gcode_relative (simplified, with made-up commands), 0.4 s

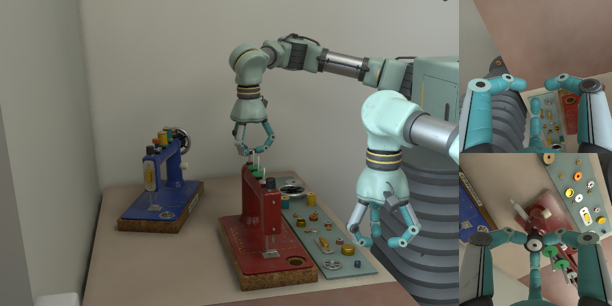R 530 -146 218, 0 0 -100, -44 90 0, 27, tips 0 -23 131, 18 10 131, -19 10 131. L 359 302 167, 0 0 -100, 95 30 0, 33, tips 0 24 133, 21 -12 132, -21 -12 132. Base. Camera 711 1112 600, -10 -95 -29, -99 11 -3

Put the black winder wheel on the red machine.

T1 G91 G1 X-0.3 Y-0.3 Z-9.0 A0.0 B0.0 C0.0 S12.8
T2 G91 G1 X0.0 Y0.0 Z0.0 A0.0 B0.0 C0.0 S33.2
